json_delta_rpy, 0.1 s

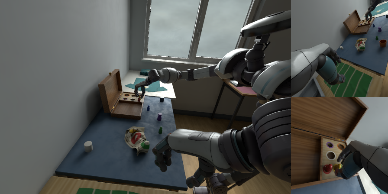R 733 -417 840, 1 1 -100, 87 -50 1, 28, tips 21 34 154, 30 83 155, 6 82 155. L 535 490 1081, 7 -5 -100, -82 57 -8, 50, tips 21 -23 153, 30 -93 154, 6 -93 154. Base. Camera 626 728 1401, 4 -90 -44, -99 -8 7

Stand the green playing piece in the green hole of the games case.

{"right": {"position": {"x": -5.0, "y": 10.2, "z": 15.5}, "rotation": {"roll": 0.0, "pitch": -0.1, "yaw": 1.5}, "grip": 0.31, "thumb": {"thumb_x": 0.0, "thumb_y": -2.5, "thumb_z": 0.0}, "index": {"index_x": 0.0, "index_y": 2.5, "index_z": 0.0}, "middle": {"middle_x": 0.0, "middle_y": 2.6, "middle_z": 0.0}}}
